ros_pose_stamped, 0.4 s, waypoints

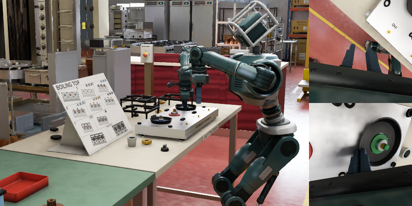R 387 -61 896, -6 -38 -92, -14 -91 38, 3. L 385 362 1012, 0 0 -100, 0 -100 0, 27. Base. Camera 686 2290 1362, -6 -98 -18, -100 6 0
right_pose: {position: {x: 0.3873, y: -0.0615, z: 0.8956}, orientation: {x: 0.978, y: -0.077, z: -0.018, w: 0.194}}
right_gripper: {position: 0.0031}
left_pose: {position: {x: 0.3849, y: 0.3618, z: 1.0123}, orientation: {x: -1.000, y: 0.000, z: 0.000, w: 0.001}}
left_gripper: {position: 0.0267}
base: {forward: 0.0000, left: 0.0000, turn_left: 0.000}

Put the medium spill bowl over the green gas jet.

right_gripper: {position: 0.0161}
left_pose: {position: {x: 0.3852, y: 0.3617, z: 1.0124}, orientation: {x: -1.000, y: 0.000, z: 0.000, w: 0.000}}
left_gripper: {position: 0.0273}
base: {forward: -0.0001, left: 0.0002, turn_left: 0.000}
